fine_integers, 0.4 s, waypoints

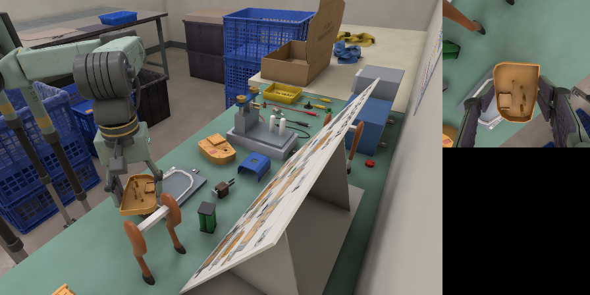R 751 -31 69, 0 0 -100, -79 -62 0, 68. Base. Camera 1103 -290 461, -41 70 -58, 87 49 -3
75055,-3067,6872,28235,-13745,-10,6777,0,0,0

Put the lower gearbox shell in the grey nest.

75492,830,7383,25117,-18889,-65,6696,0,0,0
